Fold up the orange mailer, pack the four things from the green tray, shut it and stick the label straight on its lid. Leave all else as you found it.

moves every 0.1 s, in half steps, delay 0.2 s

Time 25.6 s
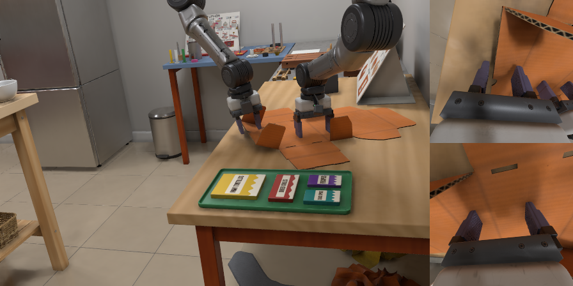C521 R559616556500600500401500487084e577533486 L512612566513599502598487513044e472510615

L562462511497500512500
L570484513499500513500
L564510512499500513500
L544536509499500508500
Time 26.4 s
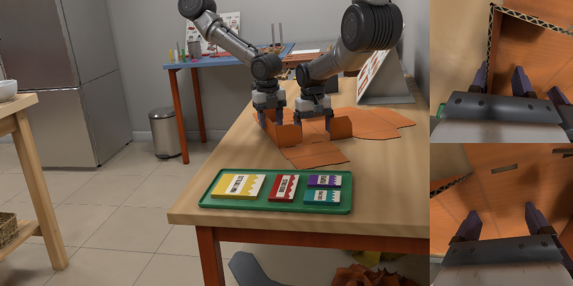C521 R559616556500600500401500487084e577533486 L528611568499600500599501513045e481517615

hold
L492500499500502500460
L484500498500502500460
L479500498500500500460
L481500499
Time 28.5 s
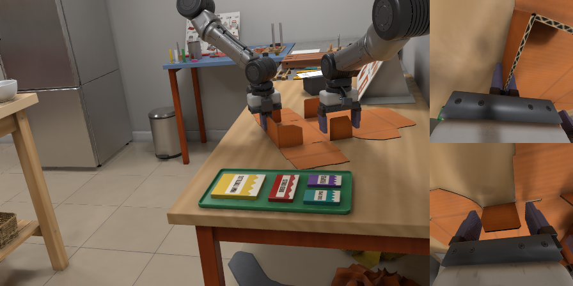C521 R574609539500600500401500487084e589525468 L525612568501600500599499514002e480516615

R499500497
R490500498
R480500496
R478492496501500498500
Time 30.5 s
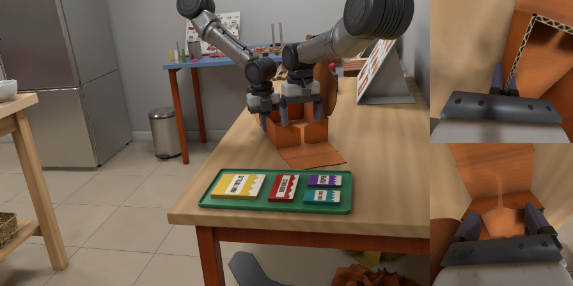C521 R546599535497600499401497487084e573523464 L524612568501600500599499512002e480516615

hold
hold
L501510503500496500540
L501498503500496500540
L501460503500496500540
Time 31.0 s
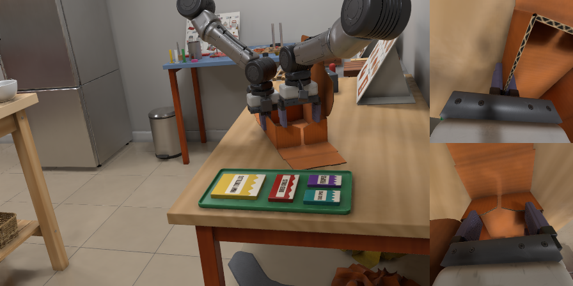C521 R545600535499600500401499487083e572523464 L524612568500600500599500512002e480516615

L501418509500494500540
L501404535497478501540
L503424568497460501540
R503516499 L508456600500440500537
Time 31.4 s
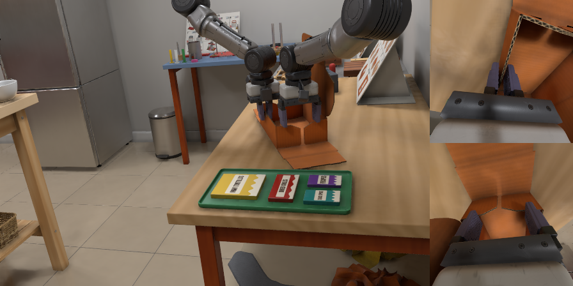C521 R545600536499600500401499487083e572523464 L525601569500600500599500515018e476513617

R504516501499500497500e507506509 L509480624500426500500
L509492635500420500500
L511498635500420500500
L513510632500422500500
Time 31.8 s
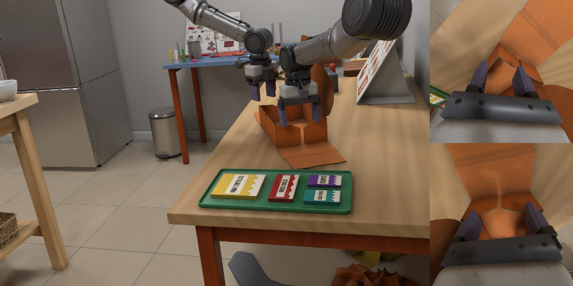C521 R545600536499600500401500487083e573523465 L526593591500600500582500557054e467504625

L518522629502422501500
L519540626502422501500
L520552618503422499500
L520554607503430499500
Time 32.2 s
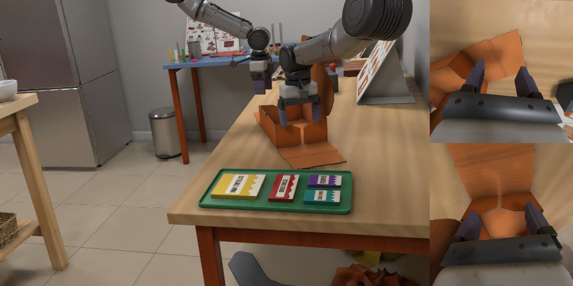C521 R545600536500600500401500487083e573523465 L529596619500600500536501593059e465500631

L517548588500442500500
L511528554500466500500
L503510519500488500500
hold
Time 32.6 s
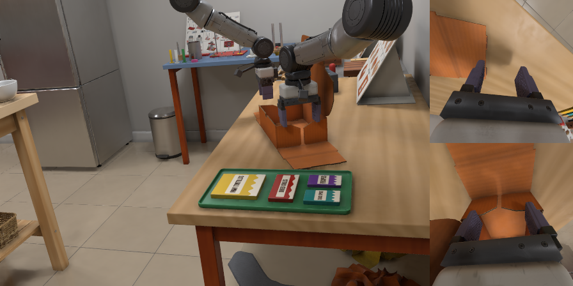C521 R545600536500600500401500487083e573523465 L533606641500600500489500599059e470507631

hold
hold
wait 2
L505526504500502500500
L509552506500504500500
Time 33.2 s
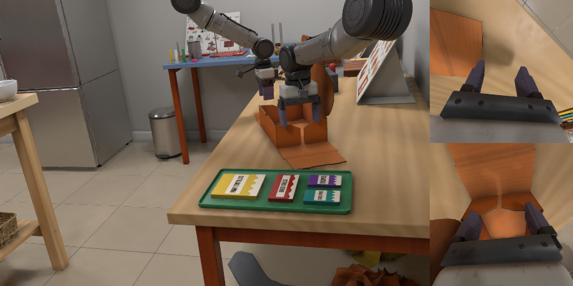C521 R545600536500600500401500487083e573523465 L533607641500600500487500599059e471508631

L509550506
L501532503
L498518499
L500510494
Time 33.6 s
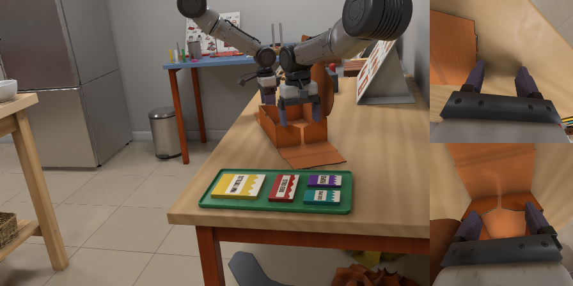C521 R545600536500600500401500487083e573523465 L535615642500600500489500599059e476512632

L503504488
L503500482
L502488484
L503474488
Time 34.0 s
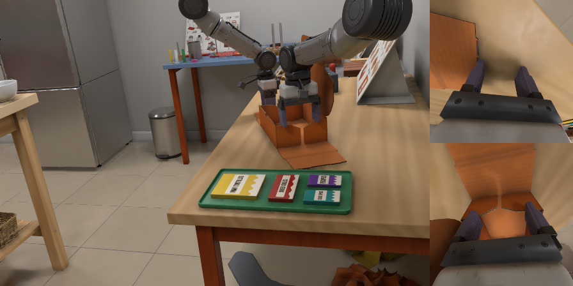C521 R545600536500600500401500487083e573523465 L535617640500600500489500599059e477514631

L502464484
L502462477
L503464471
L503466465
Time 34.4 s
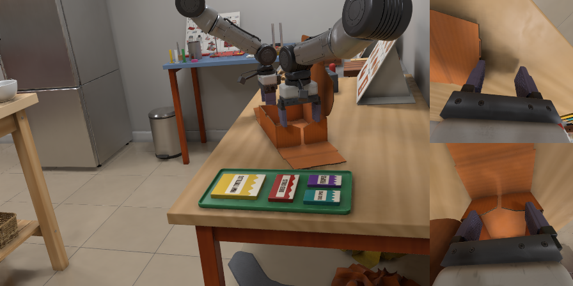C521 R545600536500600500401500487083e573523465 L535611639500600501489499599058e475512630

L503472458
L506478453
L505488448
L505500448
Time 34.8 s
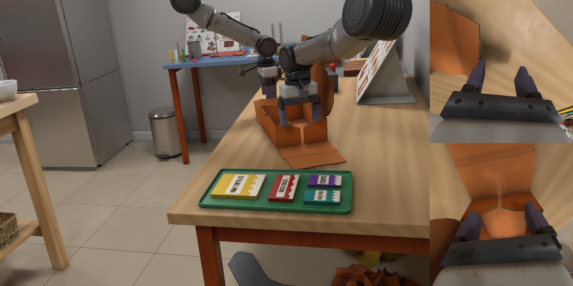C521 R545600536500600500401500487083e573523465 L535604634500600501489499599057e471508627

L505514455
L505516472
L502500479
L502482479
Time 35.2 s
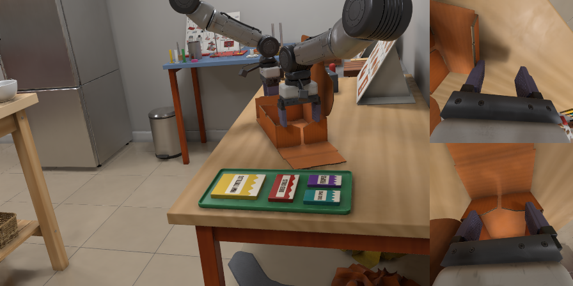C521 R545600536500600500401500487083e573523465 L536604625500600500489500599059e471508621

L503466471
L505462461
L504462450
L505468444
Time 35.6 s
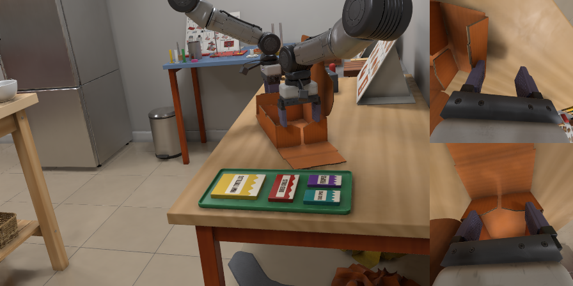C521 R545600536500600500401500487083e573523465 L537599620500600500489500599059e470507617

L507476438
L508484436498500499500
L507498434487500499500
L507510432474500496500
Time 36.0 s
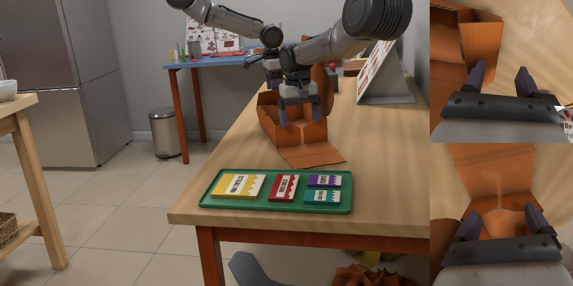C521 R545600536500600500401500487083e573523465 L538593608500600500489500599059e468504608

L507524434465500495500
L506530440463502496500
L503526458463502496500
L502520479463500496500
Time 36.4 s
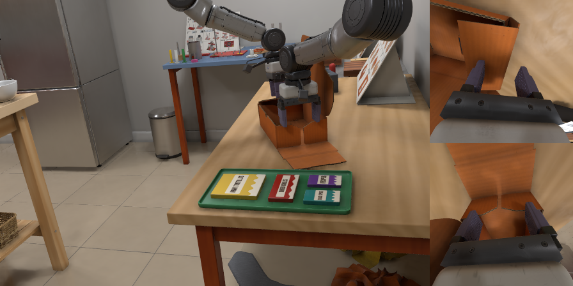C521 R545600536500600500401500487083e573523465 L540596593503598480489520597059e470505606

L500520489465500497500
L500520489469500496500
L501526492
L500532494
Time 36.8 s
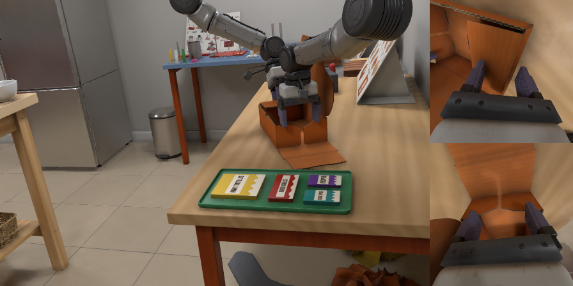C521 R545600536500600500401500487083e573523465 L541600588505589455490545589059e473510616

L502536494506500500500
L501534498512500503500
L500522500
hold
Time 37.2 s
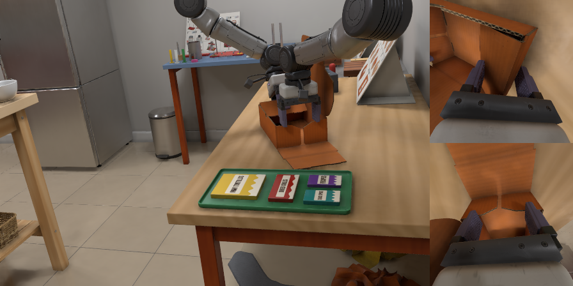C521 R545600536500600500401500487083e573523465 L541607587505588454490547588060e476513618

hold
hold
L500506506514500501460
L500512511529500503460
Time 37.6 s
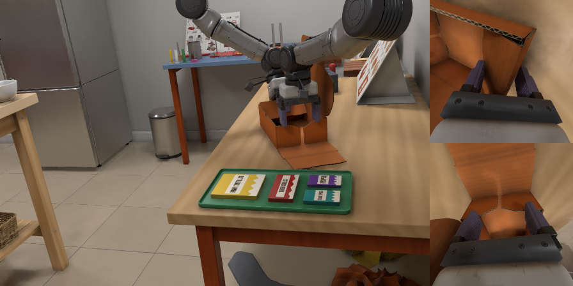C521 R545600536500600500401500487083e573523465 L541608587505590456490544589060e477514617

L499514513535500503460
L499512514537500504460
L499510519537500504461
L499508519535500503500
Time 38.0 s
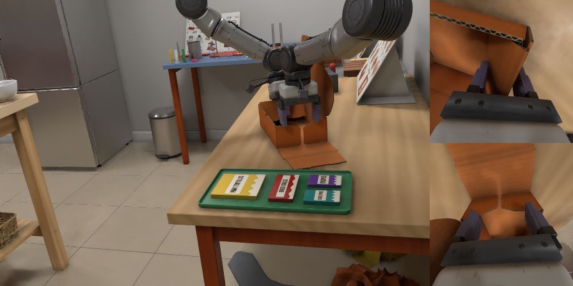C521 R545600536500600500401500487083e573523465 L540611588503597474489526596043e477513609

L499508519529500503500
L499506513521500502500
L500504506513500501500
hold
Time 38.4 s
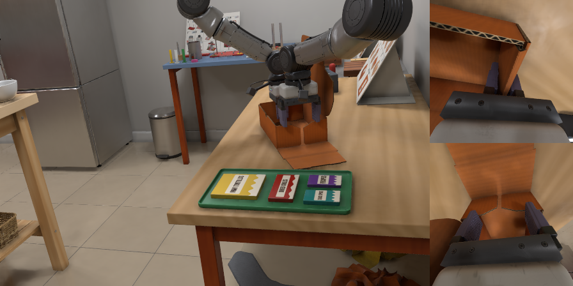C521 R545600536500600500401500487083e573523465 L540612591500600497489503599012e479511598

hold
L501502503500502500497
hold
L499504502
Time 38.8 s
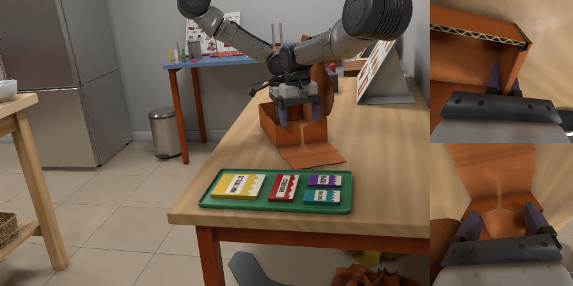C521 R545600536500600500401500487083e573523465 L540612592500600500489500599010e479511595

L499514502
L500524500
L500532500
L500534500
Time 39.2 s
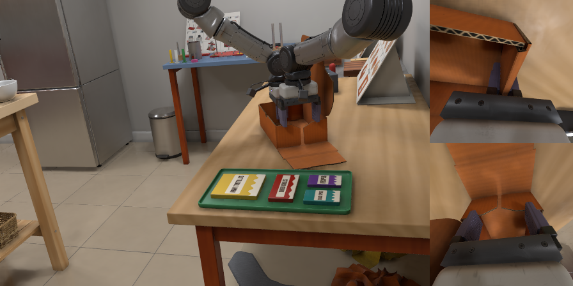C521 R545600536500600500401500487083e573523465 L540613592500600500489500599009e480511596

L500532500500502500503
L500526500498502499497
hold
hold
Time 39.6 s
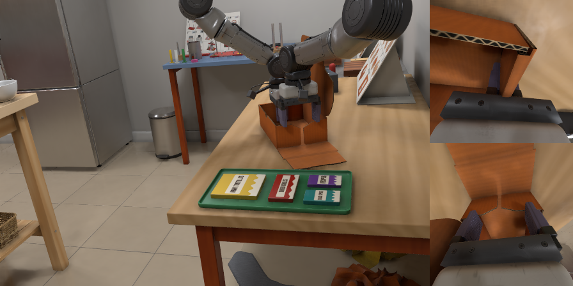C521 R545600536500600500401500487083e573523465 L540614592500600501489499599009e481512595

L500526500500502500506
hold
hold
L500526500500502500490
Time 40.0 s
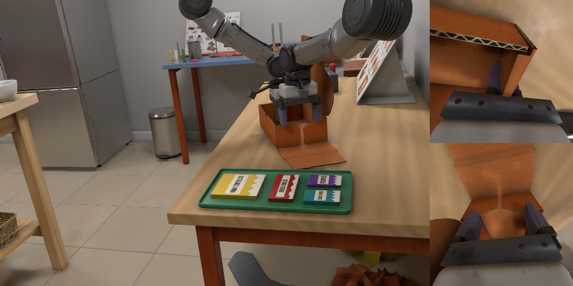C521 R545600536499600500401499487083e573523465 L540614592500600500489500599009e480512596

hold
hold
hold
hold
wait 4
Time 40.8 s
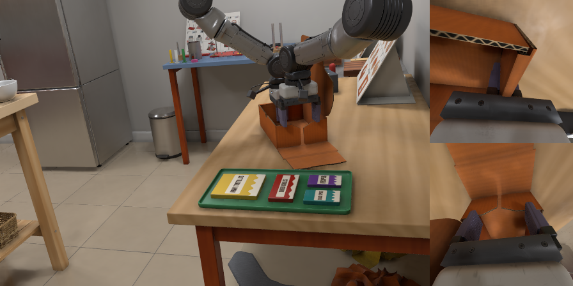C521 R545600536499600500401499487083e573523465 L540614592500600501489499599009e481512595

hold
R503508499501500498477 L500514500
R501498496501502498500 L500504500
R491480490498510499500 L500500500
R482464485500524500500
R486470482500544500500
R495484479500560500500 L501502503
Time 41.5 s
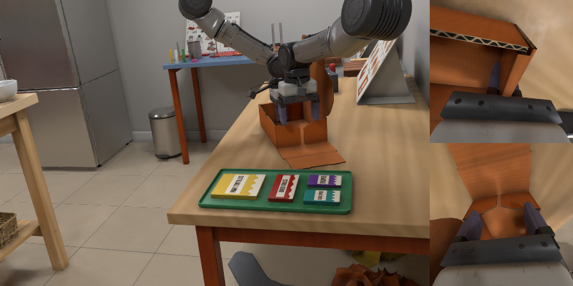C521 R544596535500600500400500492075e572523464 L540614592500600501489500599009e480512596

R502494479500568500500 L506502517
R505498476500570500500 L510502534
R508500473501570498500e472472474 L514502546
R511504466499570497500 L514502551
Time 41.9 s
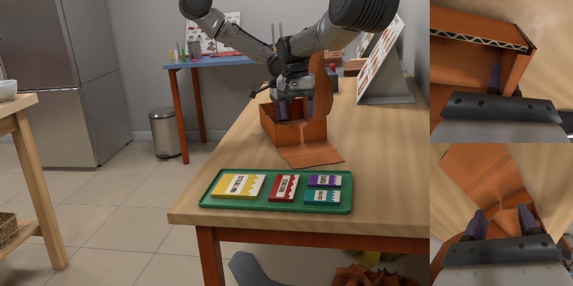C521 R543593530499600500407499536060e564517458 L541614594500600500490500599009e480512597

R518516453500570500500 L515502549
R523526440500570500500 L512502541
R535540421500568500500 L508510523
R539550412500568500500 L503518508
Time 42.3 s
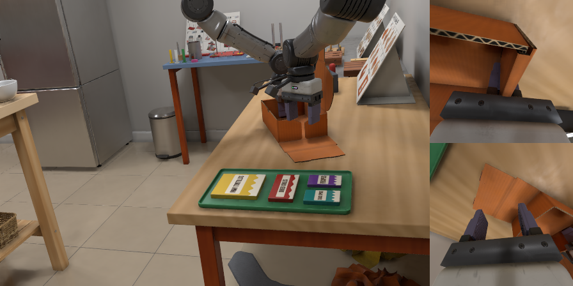C521 R546595522500600500437500578060e558511452 L544614605500600500490500599009e481515604

R541552413500562500500e506474472
R534544430500552500500e508482480
R523524458500530500500
R508508486500510500500
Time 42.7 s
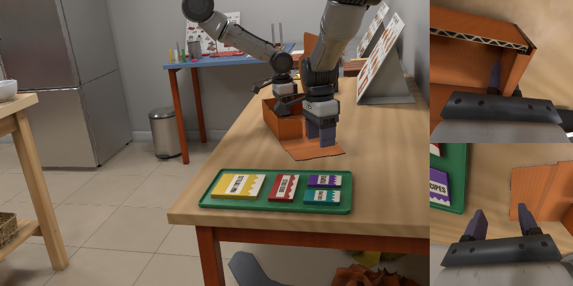C521 R554605504500600500480500598060e558503445 L544614606500600500490500599009e482516605

hold
hold
R502526501
R501550498
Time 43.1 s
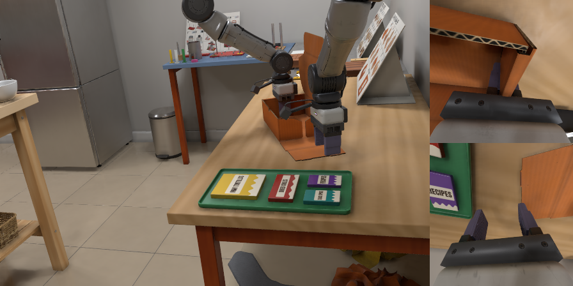C521 R556607501499600500489500599060e559502444 L544614606500600500490500599009e481516605

R502550501
R502534501
R501518503
R500508506
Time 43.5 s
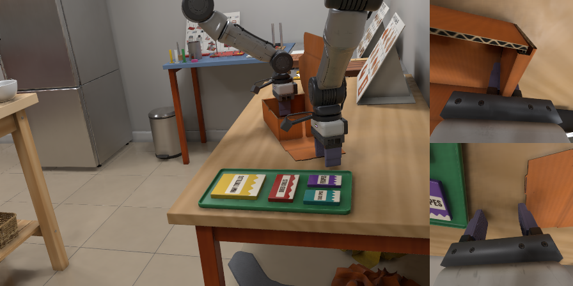C521 R556615501500600500489500599060e558506447 L544614606500600500490500599009e481516605

R501504513
R499500519
R500488517
R500472517
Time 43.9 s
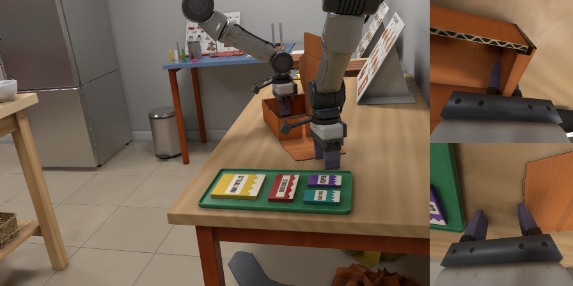C521 R555617502500600500489500599059e557508450 L544614606500600500490500599009e481516605

R501462520
R499462525e501488487
R498464532e500494494
R498464538e494496498
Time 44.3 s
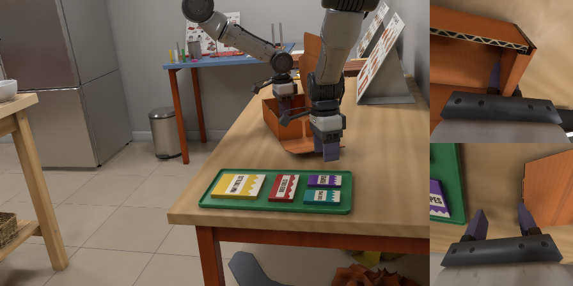C521 R555611503500600498489501599058e557506448 L544614606500600500490500599009e481516605

R497470546e489502506
R496478550e489510513
R496488554e488516521
R496498554503500499500e487522527
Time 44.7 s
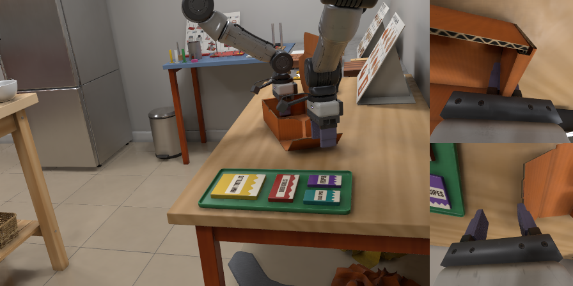C521 R555604508499600499489501599057e556505447 L544614606500600501490499599009e481516605

R498510538
R499514525
R498500521
R498480521
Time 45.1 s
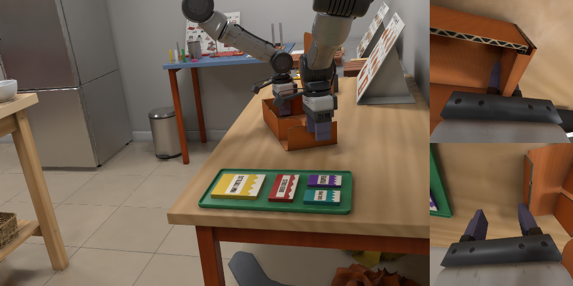C521 R554604517500600500489500599060e554508451 L544614606500600500490500599009e481516605

R497468529
R495462541
R495462552
R493466555
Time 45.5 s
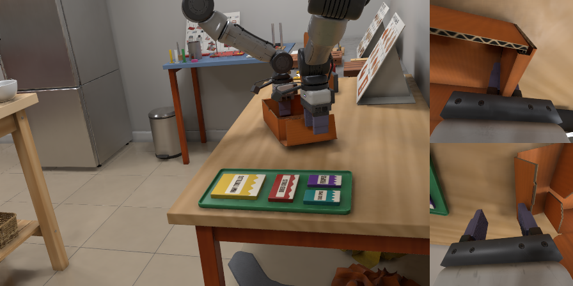C521 R554599522500600500489500599060e552509453 L544614606500600500490500599009e481516605

R493474562
R491482567502500501500e485526544
R492496570514500501500
R495510569526500504500
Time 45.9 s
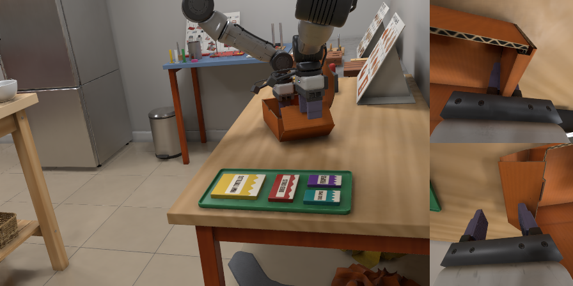C521 R552593534500600500489500599060e547512459 L544614606500600500490500599009e481516605

R493524566533500504500
R495530562537498504500
R497526542537498504500
R498518521537500504500
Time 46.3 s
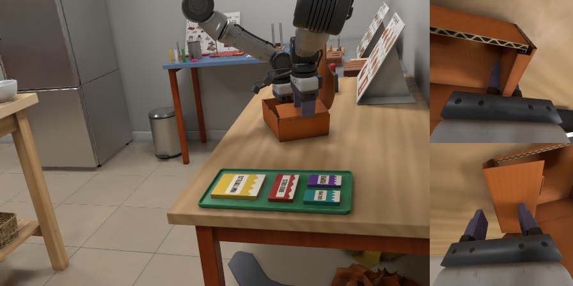C521 R550596549498598519490481598060e547516465 L544614606500600500490500599009e481516605

R499518513537500504500
R499520513531500504500
R500526511516500502500
R500532506502500501500
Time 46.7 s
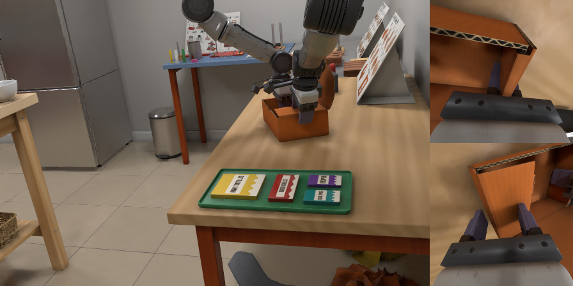C521 R550600554495589545490455589060e552517464 L544614606500600500490500599009e481516605

R500536504494500500500
R501534503490500498500e501516524
R501524503492500499500
hold
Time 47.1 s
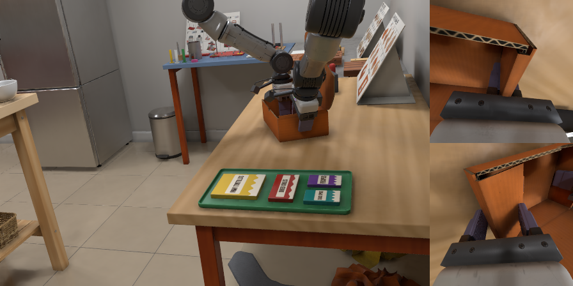C521 R550606555495589546491454588060e553519466 L544614606500600500490500599009e481516605

hold
hold
hold
R503506497486500499490
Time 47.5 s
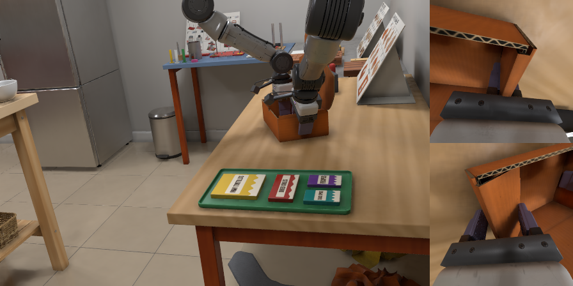C521 R550608556495590544491456589060e553521468 L544614606500600500490500599009e481516605

R504512491471500497490
R503514488465500495460
R502514484463500496460
R502512484465500497460
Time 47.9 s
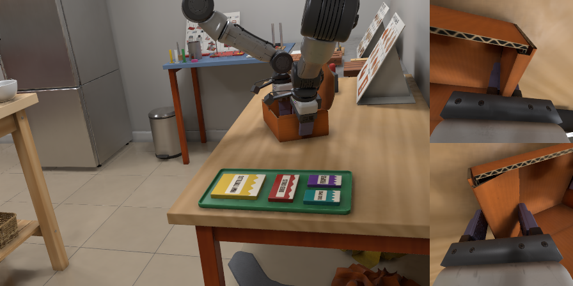C521 R550610555496595532490468594056e552521471 L544614606500600500490500599009e481516605

R503508482467500496466
R504506484471500497500
R503506486477498498500
R503504493488498497500
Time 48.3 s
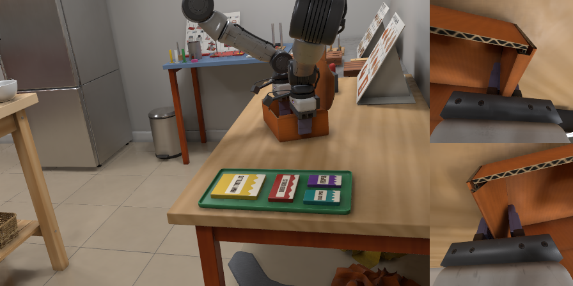C521 R550612552499600508490492599022e547523478 L544614606500600500490500599009e481516605

hold
R502502501
hold
R502502501500498500497
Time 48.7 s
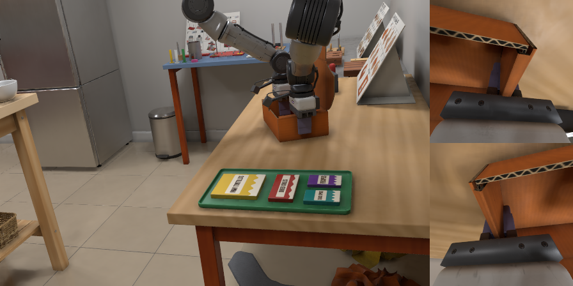C521 R550612550500600500490500599011e546524481 L544614606500600500490500599009e481516605

hold
R502504501 L499520502
R502514501 L500524500
R501524503e513510510 L500528500
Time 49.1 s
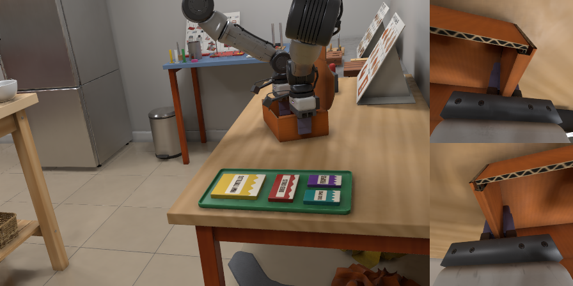C521 R550612550500600500490500599010e546524481 L544614606500600500490500599009e481516605

R501532503
R501532503
R503530503
hold
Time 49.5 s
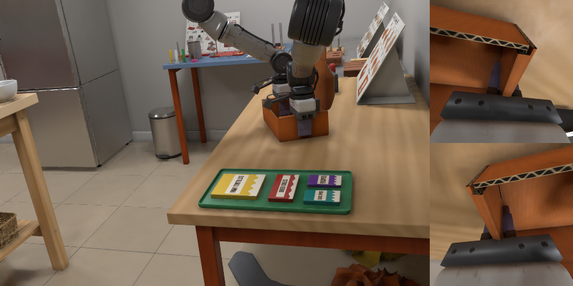C521 R550614550500600499490501599009e547524481 L544614606500600501490499599009e482516605

hold
R501526503502498501495
R501526503502498501495
R501526503500498500495
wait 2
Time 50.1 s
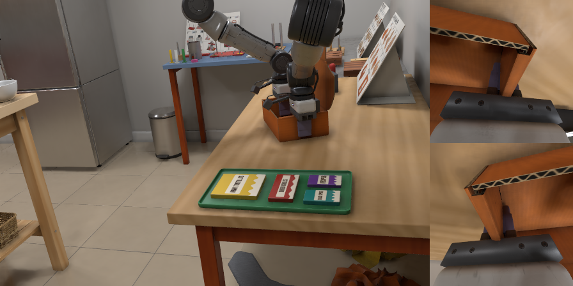C521 R550614550500600500490500599009e547524481 L544614606500600501490499599009e481516605

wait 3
R503526503502498501540 L500530500498500499521
R503526503502498501540
R503526503502498501540
R501526503500498500540
R502526501498498499539
